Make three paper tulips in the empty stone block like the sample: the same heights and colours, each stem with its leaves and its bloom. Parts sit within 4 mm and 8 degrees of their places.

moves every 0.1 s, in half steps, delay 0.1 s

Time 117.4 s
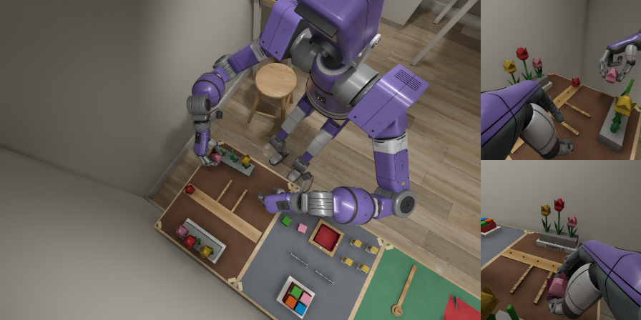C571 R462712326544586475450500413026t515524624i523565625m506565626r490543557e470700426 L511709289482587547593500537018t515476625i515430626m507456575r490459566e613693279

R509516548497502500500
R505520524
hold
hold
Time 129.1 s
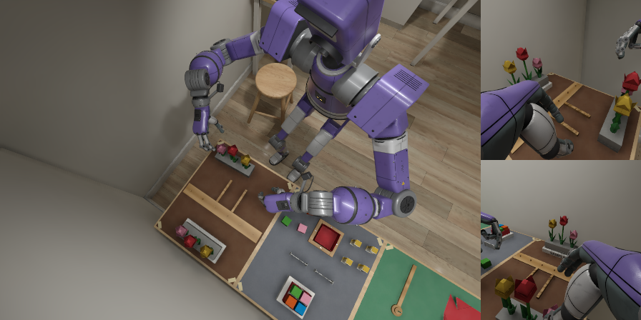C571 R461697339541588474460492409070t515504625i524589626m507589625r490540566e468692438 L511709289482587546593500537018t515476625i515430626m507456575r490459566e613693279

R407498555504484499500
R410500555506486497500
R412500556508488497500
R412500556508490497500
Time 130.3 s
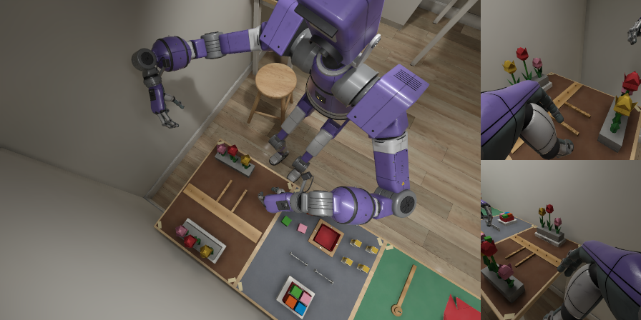C571 R424696364548587489477500403070t515504625i524589626m507589626r490540566e459680434 L511709289482587546593500537018t515476625i515430626m507456575r490459566e613693279

hold
hold
hold
hold
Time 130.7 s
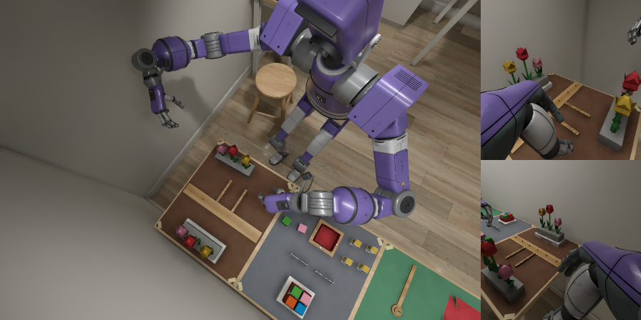C571 R423696364548587488477500403070t515504625i524589626m507589626r490540566e459680434 L511709289482587546593500537018t515476625i515430626m507456575r490459566e613693279

hold
hold
hold
hold
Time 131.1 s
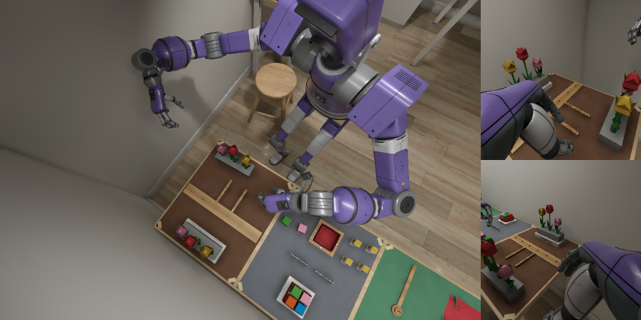C571 R423696364548587488477500403070t515504625i524589626m507589626r490540566e459680434 L511709289482587546593500537018t515476625i515430626m507456575r490459566e613693279

done
